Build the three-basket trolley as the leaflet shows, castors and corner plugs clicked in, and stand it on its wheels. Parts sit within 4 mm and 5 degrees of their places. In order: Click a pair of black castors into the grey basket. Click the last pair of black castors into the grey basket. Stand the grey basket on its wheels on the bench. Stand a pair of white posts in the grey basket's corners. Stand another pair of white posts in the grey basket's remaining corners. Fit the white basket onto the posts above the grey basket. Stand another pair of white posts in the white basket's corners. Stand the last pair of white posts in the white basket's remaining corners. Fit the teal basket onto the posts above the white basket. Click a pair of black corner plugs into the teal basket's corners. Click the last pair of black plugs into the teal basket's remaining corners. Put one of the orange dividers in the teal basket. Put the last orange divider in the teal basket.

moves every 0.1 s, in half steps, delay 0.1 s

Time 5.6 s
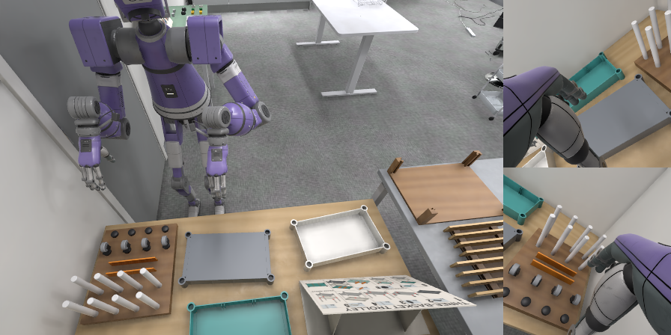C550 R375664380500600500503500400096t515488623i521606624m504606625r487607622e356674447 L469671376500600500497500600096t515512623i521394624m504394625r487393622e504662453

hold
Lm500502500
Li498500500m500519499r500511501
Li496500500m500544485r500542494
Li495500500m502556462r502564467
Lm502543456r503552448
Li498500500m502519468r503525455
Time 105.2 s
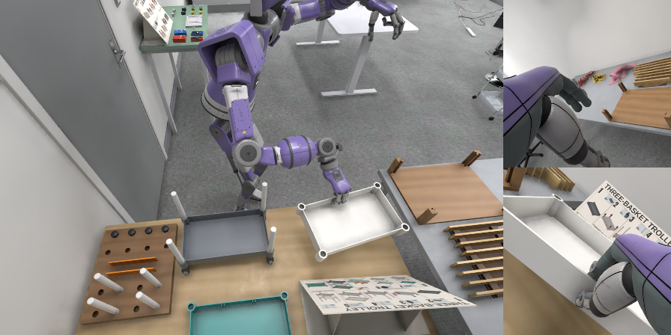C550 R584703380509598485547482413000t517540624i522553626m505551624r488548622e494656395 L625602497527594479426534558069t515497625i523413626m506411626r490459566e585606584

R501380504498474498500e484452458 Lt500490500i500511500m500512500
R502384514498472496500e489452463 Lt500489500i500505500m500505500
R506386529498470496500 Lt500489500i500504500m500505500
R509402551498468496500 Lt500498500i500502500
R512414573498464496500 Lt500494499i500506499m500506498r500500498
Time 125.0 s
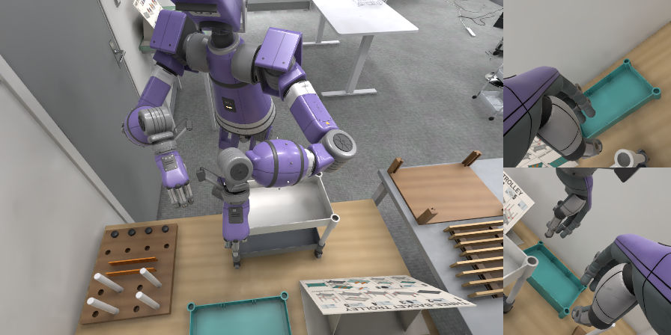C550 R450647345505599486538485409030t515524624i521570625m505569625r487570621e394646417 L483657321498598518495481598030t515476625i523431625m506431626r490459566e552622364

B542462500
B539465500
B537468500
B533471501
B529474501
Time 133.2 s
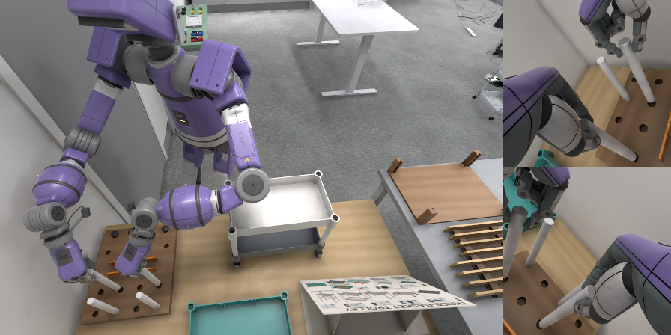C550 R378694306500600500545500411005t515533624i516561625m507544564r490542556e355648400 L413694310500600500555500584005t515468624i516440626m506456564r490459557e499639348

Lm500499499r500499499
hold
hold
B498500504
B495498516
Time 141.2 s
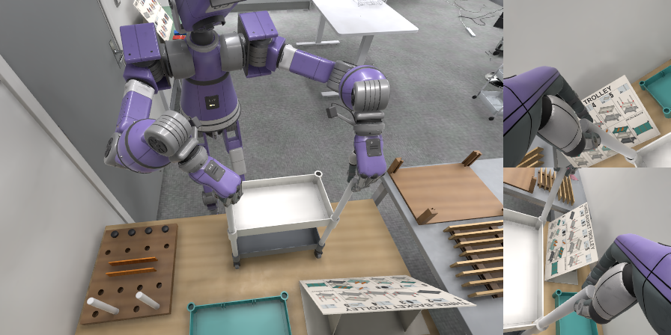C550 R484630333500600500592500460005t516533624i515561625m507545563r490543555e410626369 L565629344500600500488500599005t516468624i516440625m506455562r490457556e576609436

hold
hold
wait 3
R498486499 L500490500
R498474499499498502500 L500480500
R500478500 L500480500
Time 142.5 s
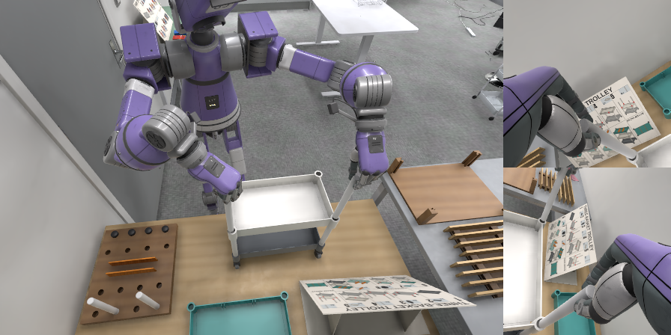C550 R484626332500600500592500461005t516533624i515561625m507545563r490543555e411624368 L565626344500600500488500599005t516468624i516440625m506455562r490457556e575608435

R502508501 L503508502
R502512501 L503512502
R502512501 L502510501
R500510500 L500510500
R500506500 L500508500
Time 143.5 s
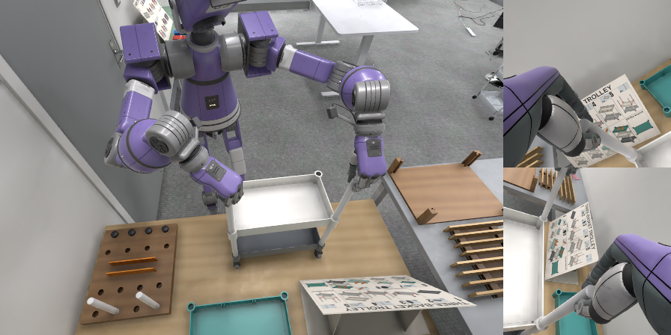C550 R485630333500600500592500461005t516533624i515561625m507545563r490543555e411626369 L566630344500600500488500599005t516468624i516440625m506455562r490457556e576609436

R500510500 L500510500
R500510500 L500510500
R499512502 L500510500
R497512501 L500512500
R498512499 L500512500
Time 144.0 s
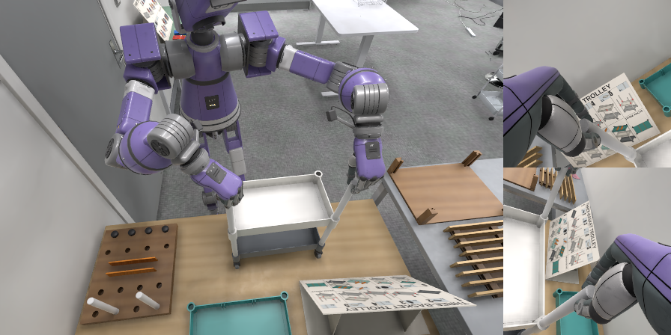C550 R485632333500600500592500461005t516533624i515561625m507545563r490543555e410628369 L566632344500600500488500599005t516468624i516440625m506455562r490457556e576610437

R500510500 L500512500
R502512501 L500512500
R500510500 L500510500
hold
R500498500 L500500500
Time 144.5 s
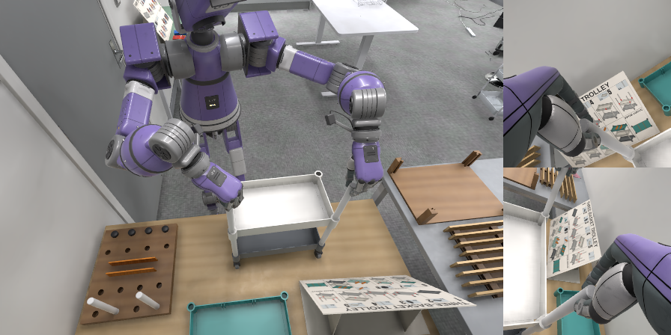C550 R484635333500600500592500461005t516533624i516561625m507545563r490543555e409629370 L566635344500600500488500599005t516468624i516440625m506455562r490457556e576611437

hold
hold
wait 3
Rt500507498i501493498 L500500500t500491498i501507498
R500498500t500499500i500499500 L500498500t499500500i500501500
R500496500i500501500 L500496500t500501500i500499500
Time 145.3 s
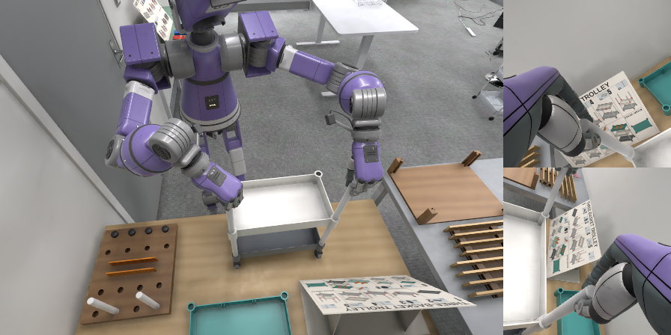C550 R484635333500600500592500461005t516533624i515561625m507545563r490543555e410629370 L566635344500600500488500599006t516468624i516440625m506455562r490457556e576611437

R498490499t500499500i500502500 L498490499t500502500i500499500
R496458495500502500500t500499500i500502500 L497460498t501502500i500498500
R489428488500504500500t500497500i500503500 L489432495t501502500i500497500
R466438464500512500500t500494500i500505500m500498503r500498504 L458440488t500505500i499493500m500501504r500502504
R439476439500520500500i500505500m500498505r500497506 L425470477r500503506
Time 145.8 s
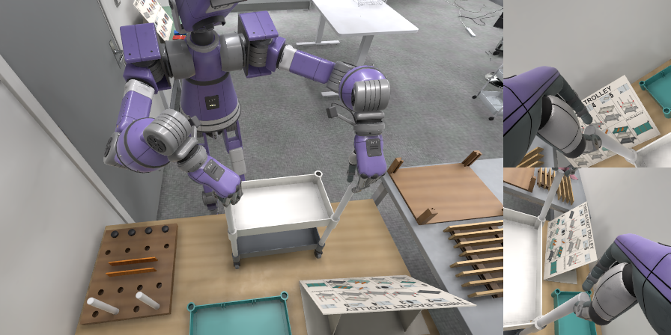C550 R484627332500600500592500460009t515530624i515564625m507545563r490543555e411624368 L565627343500600500488500599010t516472625i516437626m506455562r490457556e575608435

R430518428500522500500m500499509r500497507 L402492467m500501508r500503507
R437546435500520500500t500498500m500500506r500499506 L399496465i500498500m500500505r500501506
R461576461500512500500m499501506r500500505 L402500467m500500504r500500504
R481596481500506500500m499500502 L404500469m500500502e461492450
R496608495m500500502 L404500469m500500502r500500501
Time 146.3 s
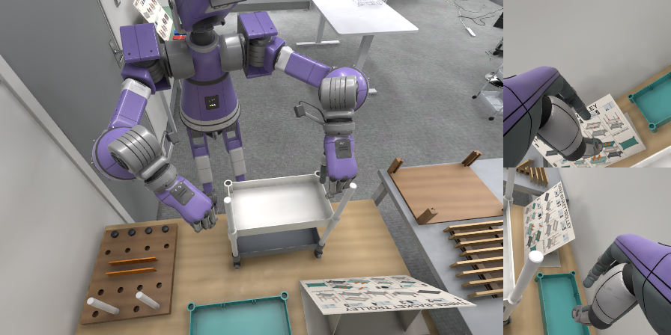C550 R469632317500600500584500446016t515525624i515569625m507543572r490540564e403625369 L542623336500600500488500599017t515476624i515431626m506456570r490460565e567607422

R500600500m500500501 L410500470498502499500m500500502r500500501
R501568503 L440502479m500500502
R499526502 L476498492m500500502
R502502501 Lm500500502
R502500501
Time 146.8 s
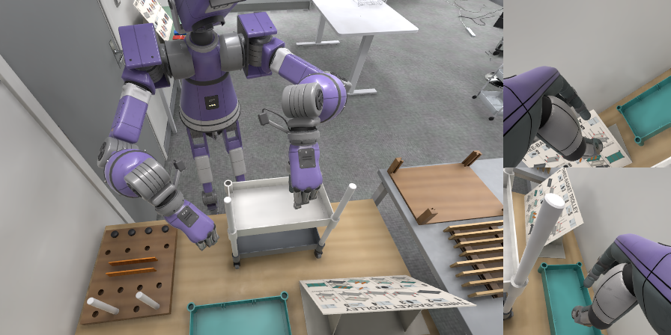C550 R469651317500600500584500445017t515524624i516569625m506543574r490540566e400635374 L525623330501600500489500599017t515476625i515431626m507456573r490460566e559606413

hold
hold
R498500499
hold
hold
hold
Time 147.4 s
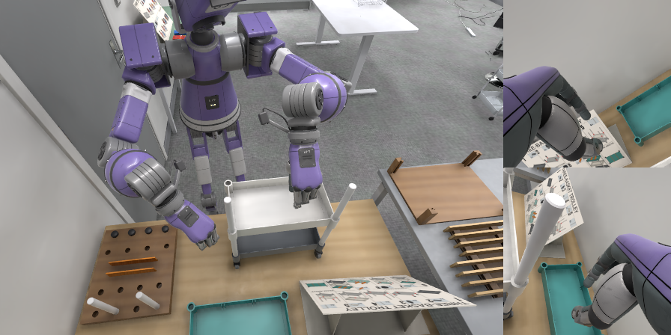C550 R469651317500600500584500445017t515524624i516569625m506543574r490540566e400635374 L525623330500600500489501599017t515476625i515431626m507456574r490460566e559606413

B502498496
B507493484
B514485466
B521478449
B525472436
B528469431
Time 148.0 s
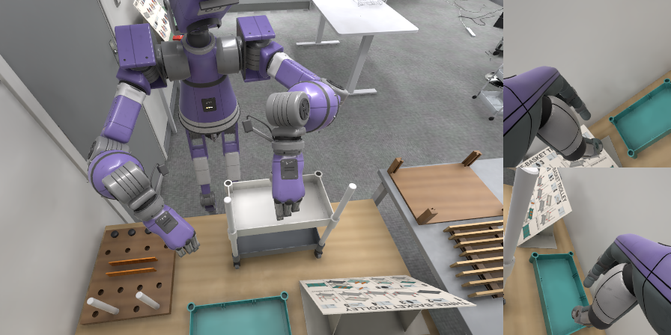C550 R453651311499600500579500439017t515524624i516569625m506543574r490540566e389635373 L511623320500600499497501600017t515476625i515431626m507456574r490460566e551606399

B528468430
B525472437
B521476447
B514484463
L505498503 B507492481
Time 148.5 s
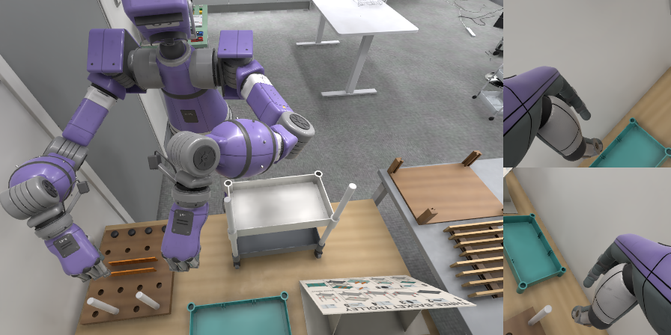C550 R405652298500600500563500422017t515524624i516569625m506543574r490540566e358635374 L463623294501600500520500598017t515476625i515431626m507456574r490460566e522606362

hold
hold
hold
hold
R497502497
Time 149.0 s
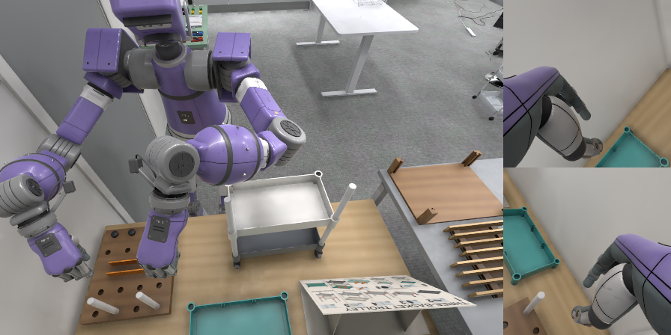C550 R400651299500600500560500420017t515524624i516569625m506543574r490540566e354635376 L457623292500600499523501597017t515476625i515431626m507456574r490460566e517606358

hold
hold
hold
hold
R493516496500502500500t500498500i500502500 L460500522
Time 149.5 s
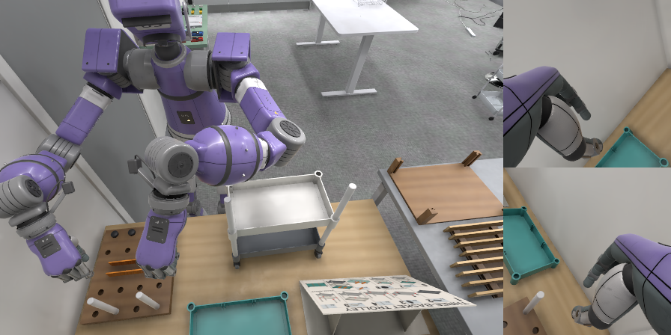C550 R399651298500600500560500420017t515524624i516569625m506543574r490540566e354635375 L457623292500600499523501597017t515476625i515431626m507456574r490460566e517606358

R485532493500504500500t500492500i500507500 L421500544t500506500i500494500
R479542492500506500500i500508500 L398502556t500508500i500492500
R477542491 L396506558
R479544491500504500500 L400518556
R482542490500506500500 L407532554e443510488
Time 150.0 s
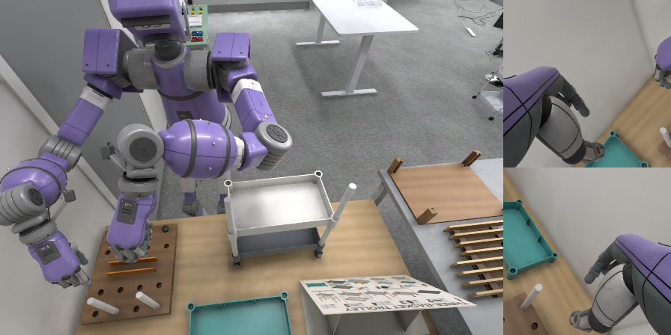C550 R396659297500600500558501418028t515517624i516577625m506543574r490540566e353638378 L439624302500600499523501597027t515482625i515424626m507456574r490460566e507607355

R482542490500506500500 L416554548e449520491
R482540490498504500500 L428570540
R482542490500504500500 L444590531
R482540490500506500500 L462600523
R483540492500506500500 L479610512
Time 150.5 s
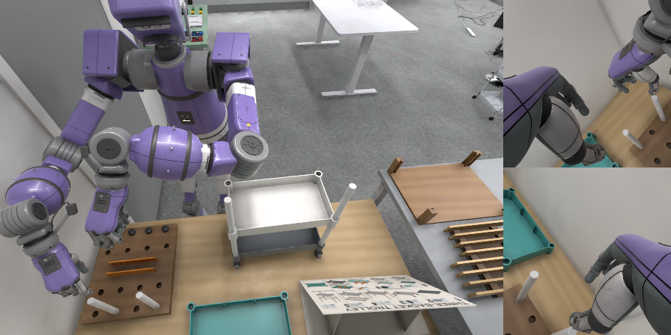C550 R391670294500600501554500416029t515517624i515578625m506543574r490540566e353641380 L419638313500600499523501597029t515484625i515423626m507456574r490460566e495613353

R481542492498506500500 L489616506e503556517
R482540490498504500500 L498612502e506552518
R480540490500504500500 L500612498e506552520
R481542492500506500500 L501614488e500552518
R481540492500506502500 L500610471e492544517
